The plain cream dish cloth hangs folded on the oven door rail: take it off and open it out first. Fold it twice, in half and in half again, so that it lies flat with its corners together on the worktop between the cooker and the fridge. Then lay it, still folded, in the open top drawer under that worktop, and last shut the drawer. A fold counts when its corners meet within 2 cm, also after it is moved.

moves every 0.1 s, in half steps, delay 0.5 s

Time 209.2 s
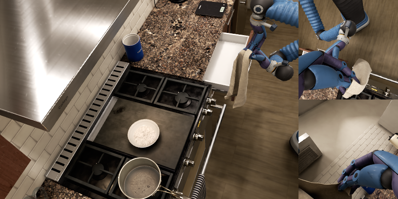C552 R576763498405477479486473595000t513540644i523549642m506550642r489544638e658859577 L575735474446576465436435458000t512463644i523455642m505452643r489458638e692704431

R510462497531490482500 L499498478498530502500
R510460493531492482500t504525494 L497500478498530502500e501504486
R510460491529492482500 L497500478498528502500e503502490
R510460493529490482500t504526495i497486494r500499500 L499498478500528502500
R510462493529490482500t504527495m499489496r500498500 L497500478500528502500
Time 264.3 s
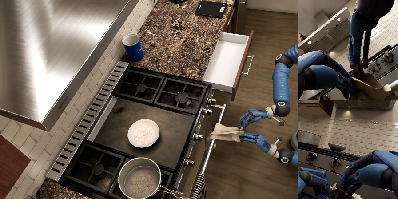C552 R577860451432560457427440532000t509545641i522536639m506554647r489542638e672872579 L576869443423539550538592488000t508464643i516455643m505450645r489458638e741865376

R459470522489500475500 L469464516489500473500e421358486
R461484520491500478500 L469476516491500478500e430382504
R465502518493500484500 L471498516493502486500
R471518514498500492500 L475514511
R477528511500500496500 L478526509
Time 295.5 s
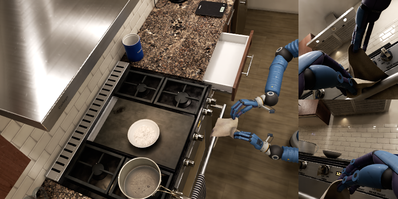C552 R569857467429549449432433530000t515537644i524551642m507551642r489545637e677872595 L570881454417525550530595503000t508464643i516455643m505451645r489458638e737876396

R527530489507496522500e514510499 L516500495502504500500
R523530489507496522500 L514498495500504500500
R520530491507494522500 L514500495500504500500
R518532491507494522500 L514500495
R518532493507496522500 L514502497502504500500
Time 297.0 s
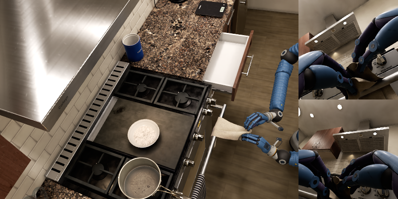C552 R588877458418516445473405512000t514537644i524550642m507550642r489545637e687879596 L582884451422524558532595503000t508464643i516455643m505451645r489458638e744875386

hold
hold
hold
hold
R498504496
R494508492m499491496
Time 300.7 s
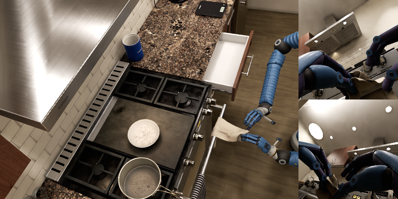C552 R590885465431508428494400495038t515516645i523569642m506569642r489568637e677866610 L582884451422525558532595503000t508464643i516455643m505451645r489458638e744875386

R495494482t500507500i500495499m500497499r500495500
R495494482t500500499i500498500m500498500r500499500
R495496488t500501500m500499500r500499500
Rt500496500m500498501r500502500
R502496498
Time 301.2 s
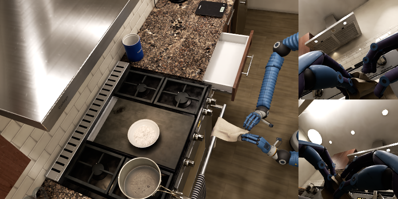C552 R588886461433505426496400497029t515522645i523565642m506566642r489565637e674866605 L582884451422524558532595503000t508464643i516455643m505451645r489458638e744875386

hold
hold
R502498498494500506500r500499500
R500500498487500513500
R500502496481500517500t500502500i500499500m500499500r500497500
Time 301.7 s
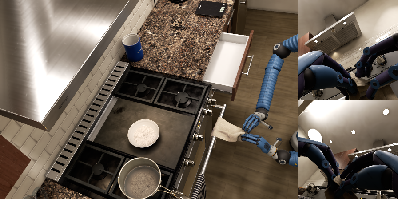C552 R587886458433505426496400497026t515522644i523562642m506564642r489562637e673867601 L582884451422524558532595503000t508464643i516455643m505451645r489458638e744875386

R500502496481500519500t500499500i500501500
R502504494481500519500t500501500i500499500
R500502496481502517500t500506500i500497499m500498499r500496500
R500502496481500517500t500501500i500499500m500499500r500501500
R498502496481500517500t500503500i500499500m500498500r500499500
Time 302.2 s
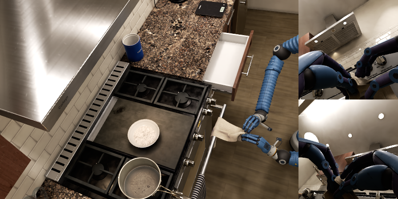C552 R587886458433496426502400503027t515521645i523563642m506562642r489563637e673868598 L582884451422524558532595503000t508464643i516455643m505451645r489458638e744875386

R498500496487500513500t500499500i500501501m500500501
R502496498t500502500i500498501m500498500
R502492500t500503500i500496501m500496500r500498500
R500494502500502500500t500502500i500498499m500498499r500497500
R500494500t501510500i499495498m500497499r500495500
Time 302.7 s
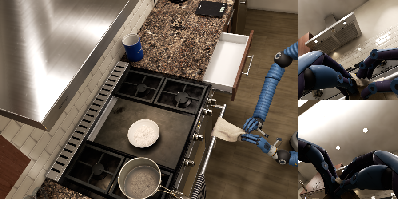C552 R586886457436472429519404521022t515524645i523561642m506560642r489560637e672871585 L582884451422524558532595503000t508464643i516455643m505451645r489458638e744875386

R502494500t500500499i500497500m500498500r500499500
Rt500502499i501497500m500496500r500497500
R502494500t500502499i501497500m500496500r500497500
R502492500t500505499i500495500m500495500r500495500
R500492500t500505499m500496500r500495500
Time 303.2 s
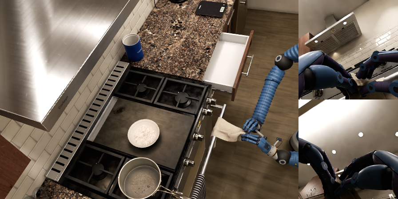C552 R586886457437466430523406525016t515527645i523558642m506557642r489556637e672872579 L582884451422524558532595503000t508464643i516455643m505451645r489458638e744875386

Rt500505499i500496500m500495500r500495500
Rt500505499i500494500m500495500r500495500
Rt499500500m500494499r500495500
Rt500501500i499497499m500497499
Rt500513499i498493496m499495497r500497500
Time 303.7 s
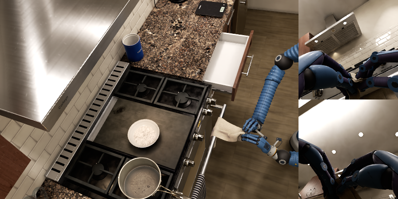C552 R586885457437466431523406525004t515533644i523553642m506552642r489552637e672872580 L582884451422524558532595503000t508464643i516455643m505451645r489458638e744875386

Rt501525497i497488494m499492496
Rt502532494i496485492m499490494
hold
hold
R502496500502500498500 L502494498t508474496i503515493m501512493r500499500
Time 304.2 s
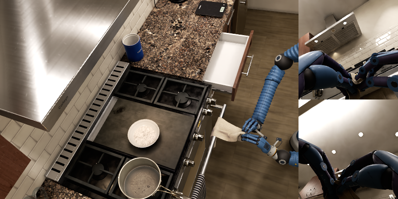C552 R586885457437466431523406525001t515533644i523549643m506549644r489544638e672872580 L582884451422524558532595503000t508464643i516455643m505451645r489458638e744875386

R502494500504500496500 L500494496t507486499i505507496m501507495r500496500
R504492502506500496500 L500492496t506501501i504497499m501500497r500491500
R502492502506500496500 L500492496t504500500i501497499m500503497r500496500
R502492500506500494500 L500492494t504504500i500495499m500500497r500495500
R502494500508500494500 L500492494t503507500i500493499m499496498r500494500
R504494504508498494500 L496492494t502508501i500492500m499493499
R507492510510500493500 L492494494t500507500i500495500m500496500r500496500
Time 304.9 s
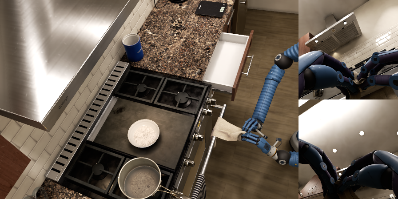C552 R586885457436469430521405523000t514535643i522549642m505551643r489542638e672872581 L581883450422524558532595503000t511464643i523455643m506450645r489455638e744874386

R507490512510500491500 L490496495t499502500i500499501m500499501
R507490512510500491500 L492496492i500499501m500499501
R507490512510500491500 L492494492t499494500i500502499m500501500r500503500
R509492510510500491500 L490494493t500488500i499506498m500503499r500505500
R506494508508500494500
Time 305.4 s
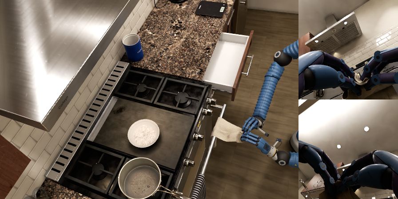C552 R586884457435476428516403518000t514535643i522549642m505551643r489542638e672870587 L581882449422524558532595503009t516470644i523446642m506446641r489446638e743873385

L498498498t500495499r500503500
Lt500500499i500501500m500501500r500503500
Lt500501499
Lm500501500r500502500
Li500502500m500502500r500502500
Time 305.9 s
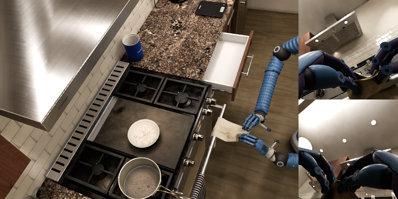C552 R587883460433488427508401509000t514536643i522549642m505551643r489542638e673868597 L577882448422524558532595503005t515466644i523446641m506446642r489448638e740872385

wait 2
Li500501500r500501500
Lr500501500
R502494498502500498500
R500482498511502489500 L504500496t500503500i500499500m500499500r500497500
R498470500521504479500 L506502494i501500500r500496500
R498464500527506475500 L508504492t500507501i500497501m500496501r500491500
R498464498527506475500 L508504492t500504500i500500501m500499500r500496500
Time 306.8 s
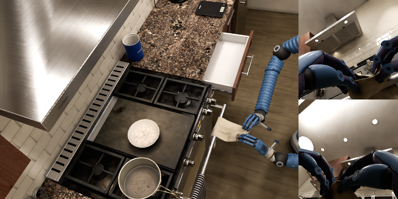C552 R587884460433490427507400507000t514536643i522549642m505551643r489542638e673868598 L577882447422524558532595503000t515464643i522449642m506450641r489454638e740872385

R496466498527504475500 L510504491498500504500t500505500i500497500m500497500r500494500
R496468498527504475500 L514500491496500506500t500502500i500499499m500499500r500498500
R498466498525504477500 L520496491494498506500t499506500i500495499m500495500r500495500
R500466498521502477500t503529495 L526494493492498508500t499502500i500499500m500499500r500499500
R498466498521502479500e473468511 L526492493491498510500t500504500i500497500m500497500r500497500
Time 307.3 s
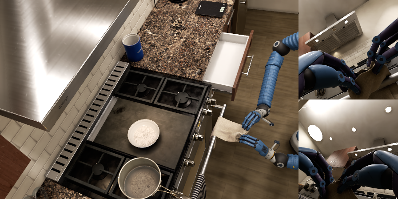C552 R586879460431512429491401492000t514536643i522550642m505551643r489542638e674865606 L578883446422524558532595503007t515469644i523447642m506447642r489448638e740872385

R496466498521504479500e443436517 L526494493493498510500t500502500i500499500m500499500r500499500
R496470498523504477500e427414516 L526494493493498510500t500505500i500496500m500496500r500496500
R496472498523504475500e423404512 L526494493493498510500t500508500i500493500m500493500r500494500
R498478500517502481500 L520492493494498506500t500510500i500490500m500491500r500491500
Lt500508500
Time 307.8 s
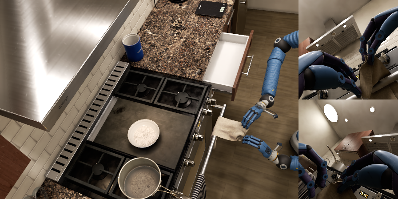C552 R585874460434541436470409472000t514536643i522550643m505551644r489542638e677865612 L581884444420523556527596499014t515472644i523444642m506443642r489443638e744873383

hold
hold
hold
L495488490509494482500t500499500
L489480483518486463500i500501500m500501500r500501500
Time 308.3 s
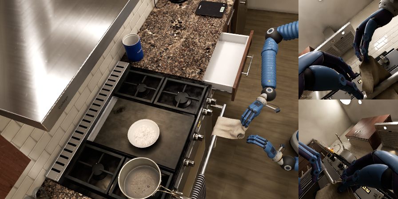C552 R584868461443564448452423457000t514536643i522550643m505551644r489542638e661845616 L587883442417520553519598492033t515482644i523434642m506435642r489434638e750874382

L489474481520484455500t500497500
L487476479520484453500t500493501i500503500m500502500
L487476477522484455500t500499500i500501500m500501500r500501500
L487476479522484455500r500501500
L485476481520484455500i500501500
L485478481520484453500m500501501r500501500
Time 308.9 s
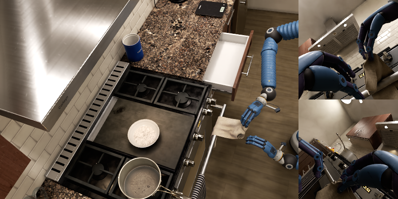C552 R584868461444564448452423457000t514536643i522550643m505551644r489542638e660844616 L586882440418528550532595500036t515484644i523432642m506433642r489432638e752875381

L485482485520484453500t500497500i500501500m500501500
L485486489520484455500t500492500i500502499m500502499r500501500
L488492495520484457500t500499500i500501501m500501500
L488494499518486457500t500502500r500501500e450490531
L488496505518486457500t500504500i500500501e446472499
